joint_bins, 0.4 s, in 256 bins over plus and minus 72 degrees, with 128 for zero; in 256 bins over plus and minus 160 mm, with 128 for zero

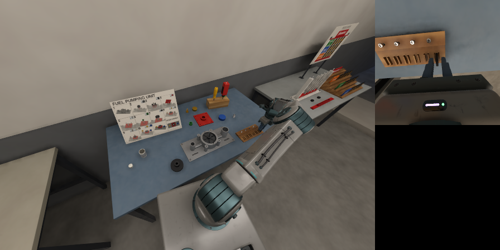R joints 72 67 30 59 -32 60 -52, 409 -574 47, 0 0 -100, 16 -99 0, 19. Torso joints 600. Base. Camera -2 127 759, 63 -19 -75, -29 -96 0

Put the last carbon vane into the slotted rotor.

128 128 128 128 128 128 128 0 128 128 128 128
